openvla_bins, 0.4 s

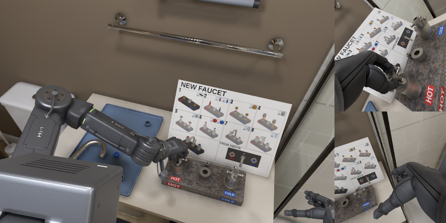R 338 236 642, -53 5 85, 80 -28 52, 81, tips 13 -10 103, 18 89 104, 3 90 105, -11 90 102, -24 88 86. L 43 163 896, 12 52 85, -82 53 -21, 16, tips 13 -24 104, 20 -53 105, 6 -54 105, -8 -36 47, -18 -35 43. Base. Camera 885, 1 -69 -72

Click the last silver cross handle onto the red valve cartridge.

128 128 128 128 128 128 255 128 128 128 128 128 128 128 128 128 128 128 128 128 128 128 128 131 131 128 128 128 5 128 128 128 128 128 128 128 128 128 128 128 128 128 128 128 128 128 128
